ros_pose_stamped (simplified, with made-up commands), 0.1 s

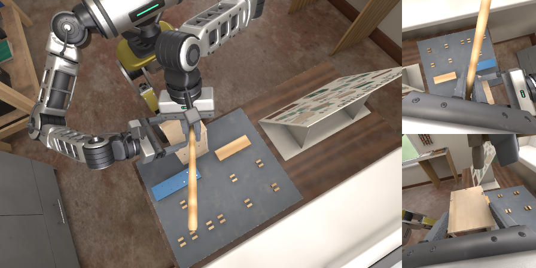R 447 -129 250, 6 87 -48, 100 -6 1, 86. L 520 -105 338, 35 -19 -92, -54 -84 -3, 13. Base. Camera 686 -160 806, -32 15 -94, 56 83 -6
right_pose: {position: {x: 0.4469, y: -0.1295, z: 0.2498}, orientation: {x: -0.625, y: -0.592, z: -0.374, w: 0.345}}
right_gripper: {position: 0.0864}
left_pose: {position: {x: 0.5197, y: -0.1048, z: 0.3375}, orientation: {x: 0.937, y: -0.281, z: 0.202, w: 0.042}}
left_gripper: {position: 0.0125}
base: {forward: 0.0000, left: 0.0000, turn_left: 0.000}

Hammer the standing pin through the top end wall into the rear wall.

right_pose: {position: {x: 0.4478, y: -0.1296, z: 0.2475}, orientation: {x: -0.628, y: -0.591, z: -0.368, w: 0.347}}
right_gripper: {position: 0.0790}
left_pose: {position: {x: 0.5205, y: -0.1051, z: 0.3376}, orientation: {x: 0.938, y: -0.281, z: 0.200, w: 0.043}}
left_gripper: {position: 0.0000}
base: {forward: 0.0001, left: 0.0000, turn_left: 0.000}
